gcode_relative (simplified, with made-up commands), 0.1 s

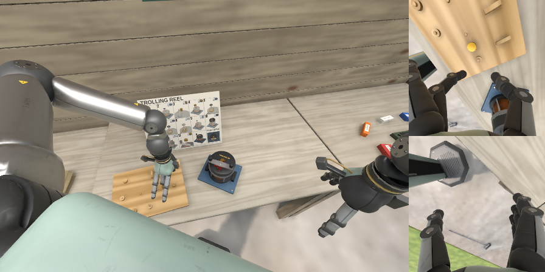R 349 -235 1183, 0 1 -100, 97 -26 -1, 126, tips 0 -75 145, 23 74 147, 0 74 147, -23 74 147. L 355 270 960, -3 0 -100, 100 7 -3, 46, tips 0 37 145, 23 -103 129, 0 -28 147, -23 -102 129. Base. Head 20 51. Camera 126 27 1610, 59 22 -78, 34 -94 0

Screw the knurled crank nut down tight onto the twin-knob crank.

T2 G91 G1 X-4.1 Y7.7 Z-12.4 A-0.3 B0.2 C4.0 S40.0
T2 M100 (thumb) 0.0 -1.5 -1.0
T2 M100 (index) 0.0 1.9 1.9
T2 M100 (middle) 0.0 7.3 -2.0
T2 M100 (ring) 0.0 1.4 1.6
